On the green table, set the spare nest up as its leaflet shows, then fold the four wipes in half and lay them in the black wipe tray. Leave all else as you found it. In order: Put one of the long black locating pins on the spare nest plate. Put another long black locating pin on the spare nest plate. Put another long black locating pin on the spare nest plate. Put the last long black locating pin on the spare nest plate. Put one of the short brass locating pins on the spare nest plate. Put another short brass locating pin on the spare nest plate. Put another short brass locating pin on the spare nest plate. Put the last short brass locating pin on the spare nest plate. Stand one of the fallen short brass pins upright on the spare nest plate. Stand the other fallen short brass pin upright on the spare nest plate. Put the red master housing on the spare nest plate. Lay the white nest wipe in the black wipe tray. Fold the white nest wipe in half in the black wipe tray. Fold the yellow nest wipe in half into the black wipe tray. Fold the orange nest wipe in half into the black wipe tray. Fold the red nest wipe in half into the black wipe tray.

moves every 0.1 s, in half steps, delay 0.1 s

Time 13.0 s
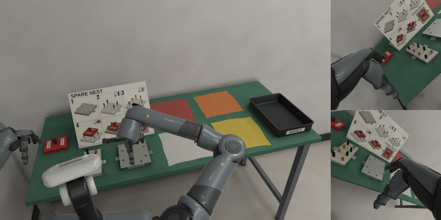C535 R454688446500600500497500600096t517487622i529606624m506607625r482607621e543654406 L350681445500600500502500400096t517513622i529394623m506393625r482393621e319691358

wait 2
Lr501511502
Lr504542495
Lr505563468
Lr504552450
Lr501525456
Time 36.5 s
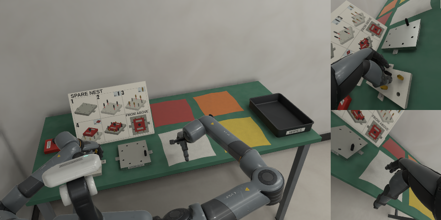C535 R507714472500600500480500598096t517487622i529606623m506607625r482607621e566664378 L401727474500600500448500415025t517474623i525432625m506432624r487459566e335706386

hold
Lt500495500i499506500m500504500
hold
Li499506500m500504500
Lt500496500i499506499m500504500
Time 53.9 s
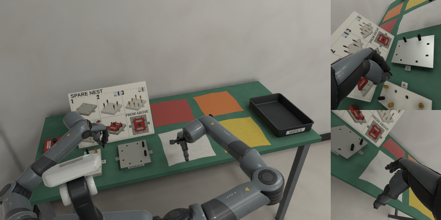C535 R507714472500600500480500598096t517487622i529606623m506607625r482607621e566664378 L411712489500600500448500415001t517463623i524444625m506448624r486457556e346698402

L544500516e527490523
L543500514
L545500514
L543500514i499512495m500503499
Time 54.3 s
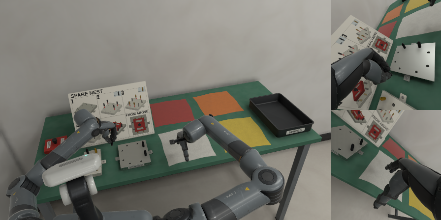C535 R507714472500600500480500598096t517487622i529606623m506607625r482607621e566663378 L421712492500600500448499415001t517463623i524444625m506448624r486457556e353697407

L539504514
L533510512
L520522507
L510534502
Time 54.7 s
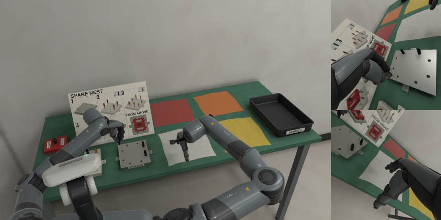C535 R507714472500600500480500598096t517487622i529606623m506607625r482607621e567663378 L429714495500600500448500415001t516463623i524444625m506448624r486457556e360697411

L502536499
L500528500
L500518500
L500512500
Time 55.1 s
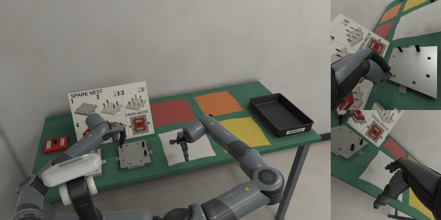C535 R507714472500600500480500598096t517487622i529606623m506607625r482607621e566663378 L430720495500600500448500415001t516463623i524444625m506448624r486457556e360699410

L499506498
hold
hold
hold
L501502502
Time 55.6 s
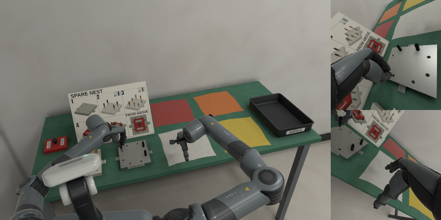C535 R507714472500600500480500598096t517487622i529606623m506607625r482607621e566663378 L429721495500600500448500415001t516463623i524444625m506448624r486457556e360700410

L501506502
L503508501
L500508500
L500506500
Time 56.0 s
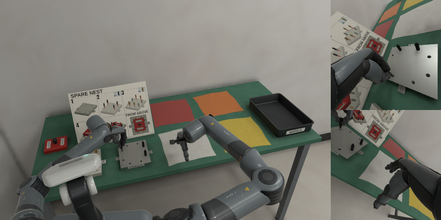C535 R507714472500600500480500598096t517487622i529606623m506607625r482607621e566663378 L430723495500600500448500415001t516463623i524444625m506448624r486457556e360701410

L500506500t504485495i499513495
L500508500
L500508500
L500506500
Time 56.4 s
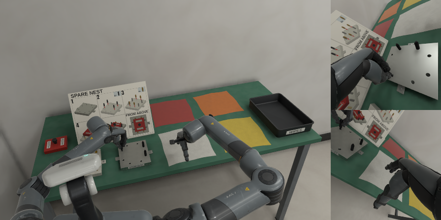C535 R507714472500600500480500598096t517487622i529606623m506607625r482607621e567663378 L430725496500600500448500415001t517463623i524444625m506448624r486457556e360702410

L500506500
L499506498t503484494
L499508498
L500506500i499514494
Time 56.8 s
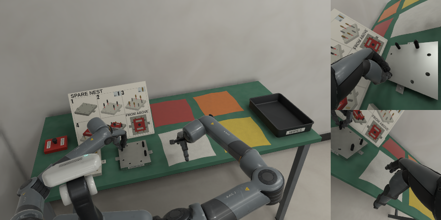C535 R507714472500600500480500598096t517487622i529606623m506607625r482607621e567663378 L430726495500600500448500415001t517463623i524444625m506448624r486457556e360702409

L500506500
L500506500
L500506500
L500504500
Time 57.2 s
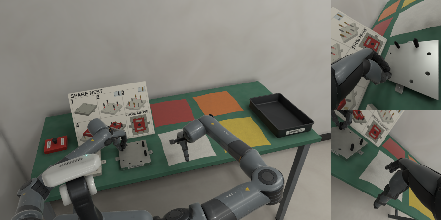C535 R507714472500600500480500598096t517487622i529606623m506607625r482607621e566663378 L430727496500600500448500415001t517463623i524444625m506448624r486457556e360703409

hold
hold
Lt502492497i499507497m500501499
Lt500499500i500500501m500500501
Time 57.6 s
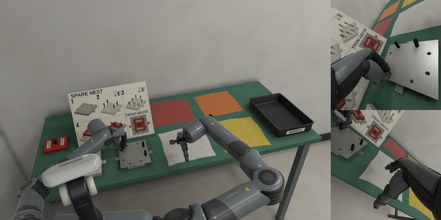C535 R507714472500600500480500598096t517487622i529606623m506607625r482607621e566663378 L430727495500600500448500415001t517464623i524444625m506448624r486457556e360703409

Lt500501500i500499500m500499500
Lt500501500i500498500m500498500
Lt500502500i500498499m500497500
Lt500502500i500497500m500496501
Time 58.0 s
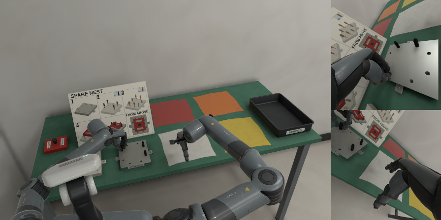C535 R507714472500600500480500598096t517487622i529606623m506607625r482607621e566663378 L430728496500600500448500415005t517466623i525442625m506447624r486457556e360703409

Lt500509500i501491500m500486501r500502504
Lt500509500m500486500r500503506
Lt500507500m500490500r500503506
Lt500502500m500497500r500501506
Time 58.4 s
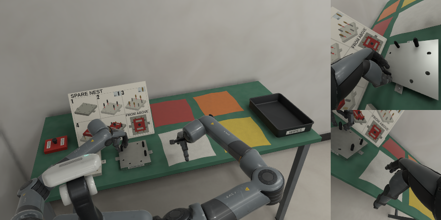C535 R507714472500600500480500598096t517487622i529606623m506607625r482607621e567663378 L430728496500600500448500415024t517474623i525434625m506434624r487459561e360703409

Lt500499500
Lr500500503
Lr500500502
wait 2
L500496500
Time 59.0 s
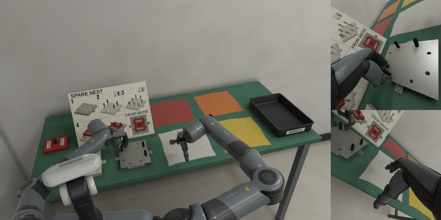C535 R507714472500600500480500598096t517487622i529606623m506607625r482607621e567663378 L430728496500600500448500415025t517474623i525432625m506433624r487460567e360703409

L500490500
L500482500
L500476500
L500468500
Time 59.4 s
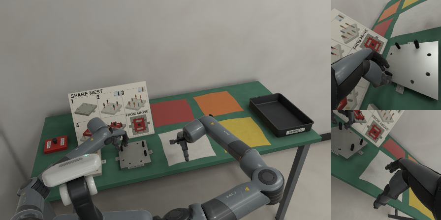C535 R507714472500600500480500598096t517487622i529606623m506607625r482607621e567663378 L430724496500600500448500415025t517474623i525432625m506433624r487460567e360702410

L499462498
L495458498
L487458499
L469472498
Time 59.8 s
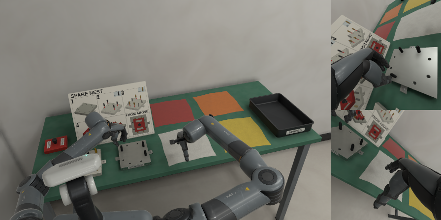C535 R507714472500600500480500598096t517487622i529606623m506607625r482607621e567663378 L429717495500600500448500415025t517474623i525432625m506433624r487460567e360699411

L451486497
L439496495
L434500493e460496478
L434500493
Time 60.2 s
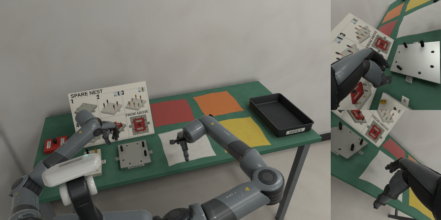C535 R507714472500600500480500598096t517487622i529606623m506607625r482607621e567663378 L418714495500600500448500415025t517474623i525432625m506433624r487460567e355698408

L435500495
L437500494
L435500495
L435500495
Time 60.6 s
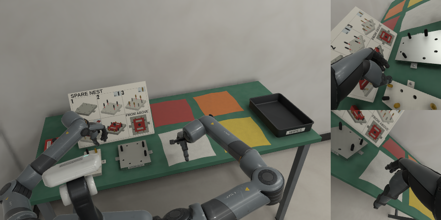C535 R507714472500600500480500598096t517487622i529606623m506607625r482607621e566664378 L402714494500600500448500415025t517474623i525432625m506433624r487460567e345697401

L435500495
L437502494
L444508496
L462522497
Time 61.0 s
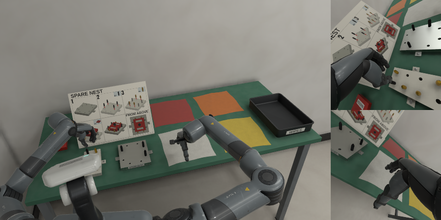C535 R507714472500600500480500598096t517487622i529606623m506607625r482607621e566664378 L388715493500600500448500415025t517474623i525432625m506433624r487460567e339697396

L480534498
L491542499
L498540501
L502534499
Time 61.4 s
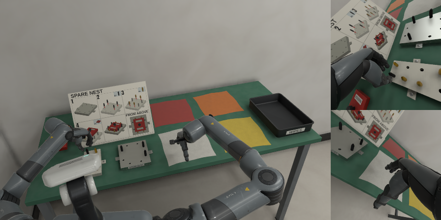C535 R507714472500600500480500598096t517487622i529606623m506607625r482607621e566664378 L385722493500600500448500415025t517474623i525432625m506433624r487460567e338699394

L502526499
L500518500
L500512500
hold
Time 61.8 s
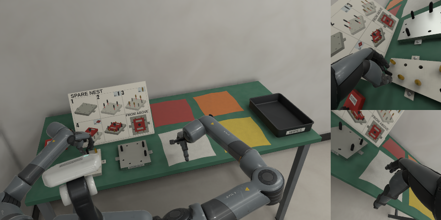C535 R507714472500600500480500598096t517487622i529606623m506607625r482607621e566664378 L385727493500600500448500415025t517474623i525432625m506433624r487460567e338702393

hold
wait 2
Lt500498500i500504500m500503500
Lt500496500i499506500m500505500
Lm500505500
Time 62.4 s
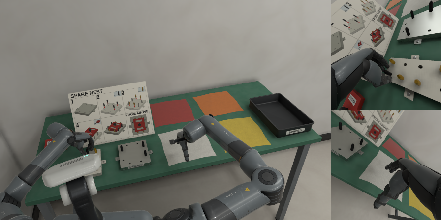C535 R507714472500600500480500598096t517487622i529606623m506607625r482607621e566664378 L386728493500600500448500415022t517473623i525434625m506434625r487460567e338702393

Lt500496500i499506500m500505500
Lt500497500i499506500m500505500
Lt500497500i499506499m500505500
Lt500497500i499507499m500505500
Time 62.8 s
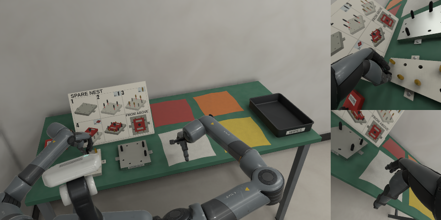C535 R507714472500600500480500598096t517487622i529606623m506607625r482607621e566664378 L386728493500600500448500415010t517468623i524443625m506441625r487460567e338702393

Lt500496500i499506500m500505500
Lt500501500i500499500m500505500
Lt500499500i500502500m500501500
Lt501492498i500505498m500502498r500500499
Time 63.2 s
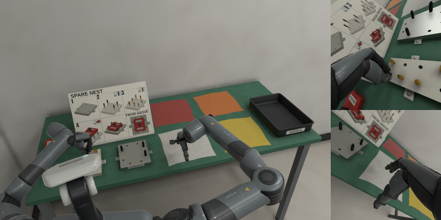C535 R507714472500600500480500598096t517487622i529606623m506607625r482607621e566664378 L386728493500600500448500415007t517468624i524444625m506446625r487460567e338702393

Lt502484495i499509497m500504497r500500497
Lt501489497i500506497m500503498
Lt502489496i499507497m500504498r500500497
Lt502488496i499508497r500500497
